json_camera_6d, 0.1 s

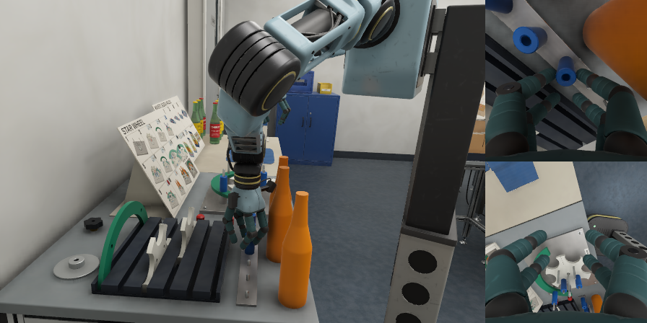R 121 -161 1305, 0 95 30, 93 12 -36, 46, tips 18 -31 131, 19 31 131, -19 31 130, -19 -31 130. L 4 180 790, -4 96 29, 66 24 -71, 23, tips 18 20 131, 19 -20 131, -19 -16 131, -19 17 131. Base. Camera 426, 4 -96 -29
{"right": {"position": [0.121, -0.161, 1.305], "rotation": [0.380, -0.280, 0.882, 0.925, 0.119, -0.361], "gripper": 0.046, "thumb": [0.018, -0.031, 0.131], "index": [0.019, 0.031, 0.131], "middle": [-0.019, 0.031, 0.130], "ring": [-0.019, -0.031, 0.130]}, "left": {"position": [0.004, 0.180, 0.790], "rotation": [0.746, -0.167, 0.645, 0.665, 0.243, -0.706], "gripper": 0.023, "thumb": [0.018, 0.020, 0.131], "index": [0.019, -0.020, 0.131], "middle": [-0.019, -0.016, 0.131], "ring": [-0.019, 0.017, 0.131]}, "base": [0.000, 0.000, 0.000]}

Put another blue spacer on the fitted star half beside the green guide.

{"right": {"position": [0.121, -0.161, 1.305], "rotation": [0.380, -0.280, 0.882, 0.925, 0.119, -0.361], "gripper": 0.046, "thumb": [0.018, -0.031, 0.130], "index": [0.019, 0.031, 0.131], "middle": [-0.019, 0.031, 0.130], "ring": [-0.019, -0.031, 0.131]}, "left": {"position": [0.005, 0.181, 0.790], "rotation": [0.746, -0.166, 0.645, 0.665, 0.243, -0.706], "gripper": 0.004, "thumb": [0.018, 0.003, 0.125], "index": [0.019, 0.004, 0.121], "middle": [-0.019, 0.005, 0.121], "ring": [-0.019, -0.003, 0.122]}, "base": [0.000, 0.000, 0.000]}
